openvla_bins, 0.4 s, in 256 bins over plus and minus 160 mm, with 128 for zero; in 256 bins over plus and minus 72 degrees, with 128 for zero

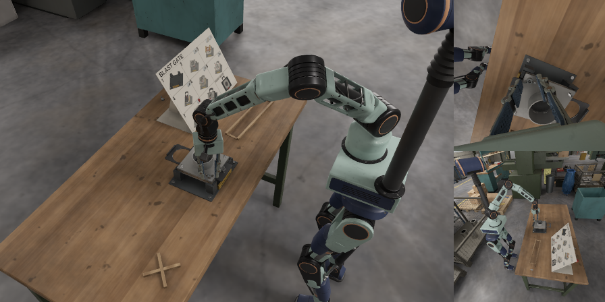R -62 78 1377, 0 69 72, -99 12 -11, 37. Base. Camera 1140, -1 -69 -72

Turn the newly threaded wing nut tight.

128 128 128 127 141 141 0 128 128 128
